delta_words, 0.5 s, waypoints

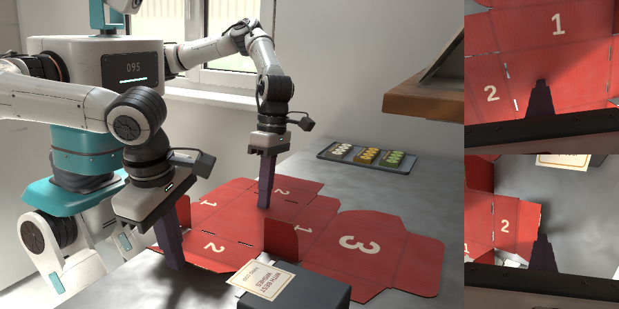R -81 363 572, 14 96 24, -48 28 -83, 0. L 83 389 859, -7 99 -12, -49 -14 -86, 0. Base. Camera 404, 1 30 95, 100 -3 0

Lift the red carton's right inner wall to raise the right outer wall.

R right 24 up 30 away 40 tipaway 7 tipright 4 L down 13 tipaway 0 B500500500
